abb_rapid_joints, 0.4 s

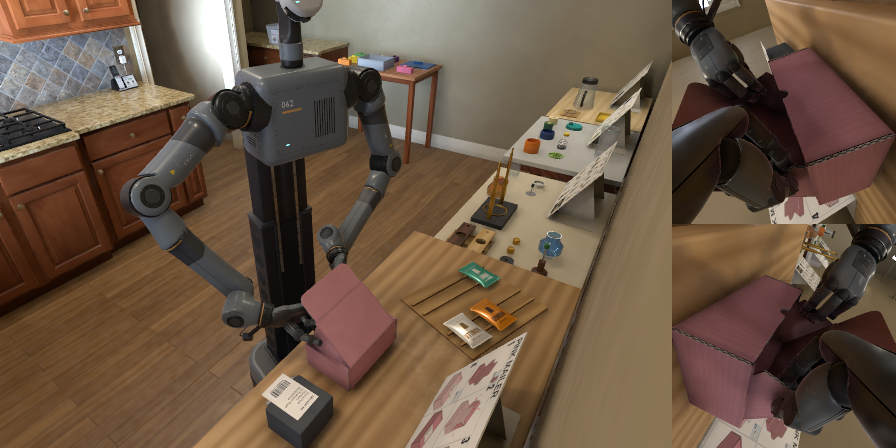R joints 27 67 -93 97 53 41 -82, 459 -204 124, 90 28 -35, -28 96 4, 0, tips 16 38 122, 24 53 124, 6 54 123, -14 43 56. L joints 4 24 -76 81 -84 -52 41, 395 -23 122, 89 32 -33, -35 94 -4, 0, tips 17 -36 123, 24 -50 124, 6 -53 122, -14 -43 57. Torso joints 876. Base. Camera 1124 -607 971, -69 48 -54, 58 82 -2
T_ROB_R: MoveAbsJ [27.1,66.8,-93.1,96.6,53.4,40.8,-81.9], vmax, fine, tool0;
T_ROB_R: g_MoveTo 0.0;
T_ROB_R: Set_thumb [16.2,38.4,122.4];
T_ROB_R: Set_index [24.0,52.5,124.1];
T_ROB_R: Set_middle [5.6,53.9,123.2];
T_ROB_R: Set_ring [-13.6,42.9,56.3];
T_ROB_L: MoveAbsJ [4.4,23.6,-76.1,81.3,-84.2,-52.1,41.3], vmax, fine, tool0;
T_ROB_L: g_MoveTo 0.0;
T_ROB_L: Set_thumb [16.7,-36.1,123.1];
T_ROB_L: Set_index [23.7,-50.0,124.2];
T_ROB_L: Set_middle [5.6,-53.1,122.4];
T_ROB_L: Set_ring [-13.6,-43.0,56.8];
Set_torso [875.8];
Set_base [0.0,0.0,0.0];

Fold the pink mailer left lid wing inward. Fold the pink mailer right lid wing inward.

T_ROB_R: MoveAbsJ [27.2,66.6,-93.2,96.0,53.4,40.3,-82.0], vmax, fine, tool0;
T_ROB_R: g_MoveTo 1.0;
T_ROB_R: Set_thumb [16.2,37.3,122.4];
T_ROB_R: Set_index [24.0,53.7,124.2];
T_ROB_R: Set_middle [5.6,55.1,123.2];
T_ROB_R: Set_ring [-13.4,42.5,56.7];
T_ROB_L: MoveAbsJ [4.4,23.7,-76.0,81.3,-84.0,-52.0,41.3], vmax, fine, tool0;
T_ROB_L: Set_thumb [17.2,-46.9,119.5];
T_ROB_L: Set_index [22.7,-41.0,120.1];
T_ROB_L: Set_middle [5.6,-51.1,121.4];
T_ROB_L: Set_ring [-13.6,-43.0,55.8];
Set_base [0.0,0.1,0.0];
